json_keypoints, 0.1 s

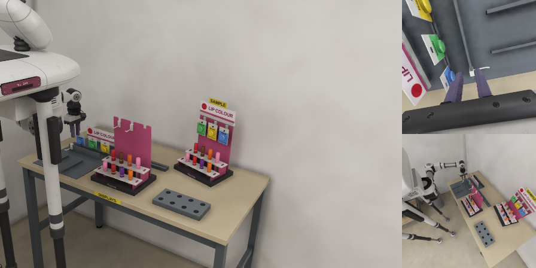R 671 275 109, 0 0 -100, -100 0 0, 25. Base. Camera -721 -1113 948, 84 38 -39, 44 -89 8
{"arm": {"points": [671.5, 275.1, 228.9, 694.0, 274.7, 108.9, 648.7, 274.6, 108.9]}, "base": [0.0, 0.0, 0.000]}

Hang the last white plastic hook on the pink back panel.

{"arm": {"points": [670.1, 300.7, 197.8, 693.0, 300.8, 77.9, 647.7, 300.7, 77.8]}, "base": [0.1, 0.0, 0.000]}
